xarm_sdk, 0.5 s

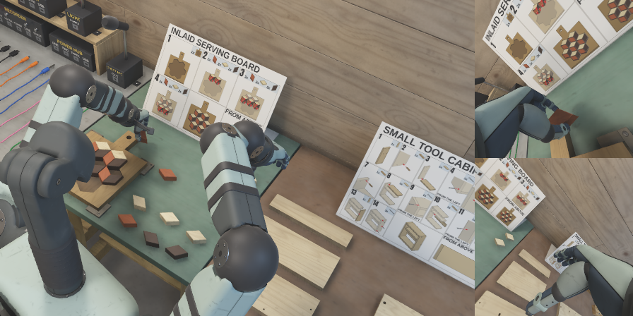R 504 -62 335, 0 0 -100, 100 0 0, 81, tips 13 -10 103, 18 89 104, 3 90 105, -11 90 102. L 556 411 66, 1 0 -100, -89 -46 -1, 16, tips 13 -19 104, 13 -57 105, 5 -37 53, -9 -35 49. Base. Camera -114 -440 1145, 55 40 -73, 67 -73 10
right.set_servo_cartesian([504.1, -61.8, 334.6, -179.8, 0.1, 90.0])
right.set_gripper_position(850)
right.move_thumb(12.5, -10.3, 103.3)
right.move_index(17.8, 89.0, 104.3)
right.move_middle(3.3, 89.6, 105.3)
right.move_ring(-10.6, 89.9, 102.2)
left.set_servo_cartesian([556.1, 411.0, 65.7, -179.6, -0.4, -62.3])
left.set_gripper_position(168)
left.move_thumb(12.8, -18.7, 104.4)
left.move_index(12.6, -57.4, 105.3)
left.move_middle(5.2, -37.1, 53.3)
left.move_ring(-8.7, -35.3, 48.6)
base.move(0.0, 0.0, 0.0)

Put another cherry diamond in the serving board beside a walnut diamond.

right.set_servo_cartesian([503.8, -61.5, 334.7, -179.9, 0.1, 90.0])
left.set_servo_cartesian([471.7, 452.3, 66.9, -179.5, -0.4, -83.0])
left.set_gripper_position(10)
left.move_thumb(13.8, -33.3, 100.9)
left.move_index(15.0, -43.3, 101.3)
left.move_middle(5.2, -37.5, 52.7)
left.move_ring(-8.7, -35.8, 47.2)
